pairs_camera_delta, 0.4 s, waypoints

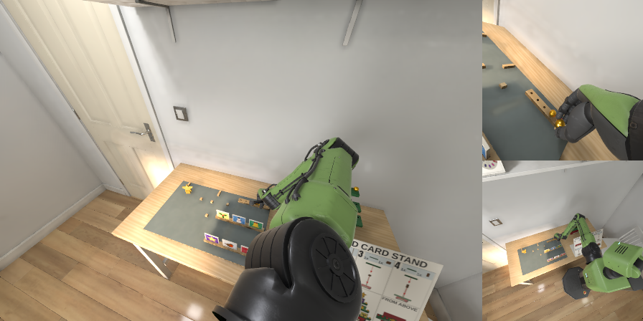R 102 231 847, -5 75 66, 1 -66 75, 13, tips 14 33 125, 24 61 125, 7 61 126, -10 44 56. Base. Head -60 39. Camera 799, 0 -78 -63

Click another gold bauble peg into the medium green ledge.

position x=+2 y=-71 z=-57 rotation rx=+0.0 ry=+0.0 rz=-0.1 grip=-13 thumb thumb_x=+2 thumb_y=+14 thumb_z=-4 index index_x=-1 index_y=-6 index_z=-2 middle middle_x=-1 middle_y=-7 middle_z=-3 ring ring_x=+0 ring_y=+0 ring_z=+0 | base forward=+0 left=+0 turn_left=+0.0 | head pan=+0.1 tilt=+0.0
